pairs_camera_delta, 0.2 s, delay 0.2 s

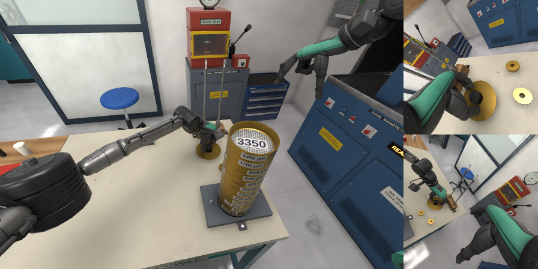R 271 -135 473, -1 74 67, -64 -52 57, 96, tips 15 -12 123, 24 105 124, 6 106 125, -10 40 66, -21 39 60. L 27 43 680, 0 74 68, -57 56 -61, 46, tips 15 -16 124, 24 -77 125, 7 -77 125, -10 -40 66, -22 -39 59. Base. Camera 1322, 2 -74 -67

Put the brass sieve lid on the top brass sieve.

R: position x=+0 y=+0 z=+0 thumb thumb_x=+0 thumb_y=+0 thumb_z=+0 index index_x=+0 index_y=+0 index_z=+0 middle middle_x=-1 middle_y=+0 middle_z=+0 ring ring_x=+0 ring_y=+0 ring_z=+0 little little_x=+0 little_y=-1 little_z=+1 | L: position x=+0 y=+5 z=+5 rotation rx=+0.2 ry=+0.0 rz=+0.0 grip=-4 thumb thumb_x=+0 thumb_y=-3 thumb_z=+0 index index_x=+0 index_y=+3 index_z=+0 middle middle_x=+0 middle_y=+3 middle_z=+0 ring ring_x=+0 ring_y=+0 ring_z=+0 little little_x=+0 little_y=+0 little_z=-1 | base forward=+0 left=+0 turn_left=+0.0
